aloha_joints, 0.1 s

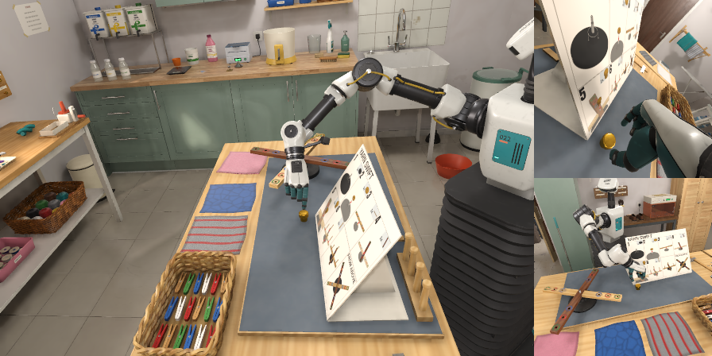R joints -44 133 75 12 49 78, 553 -379 96, 0 0 -100, 56 83 0, 29, tips 15 16 124, 15 77 125, 6 43 74, -10 40 66, -21 39 60. Torso joints 277. Base. Camera 1126 396 770, -43 -74 -51, -83 55 -10
[-0.776, 2.322, 1.307, 0.203, 0.849, 1.358, 0.30, 0.015, 0.016, 0.124, 0.015, 0.077, 0.125, 0.006, 0.043, 0.074, -0.010, 0.040, 0.066, -0.021, 0.039, 0.060, 0.277, 0.000, 0.000, 0.000]

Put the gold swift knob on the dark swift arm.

[-0.775, 2.320, 1.306, 0.201, 0.851, 1.359, 0.30, 0.015, 0.016, 0.125, 0.015, 0.077, 0.125, 0.006, 0.043, 0.074, -0.010, 0.040, 0.066, -0.021, 0.039, 0.059, 0.277, 0.000, 0.000, 0.000]
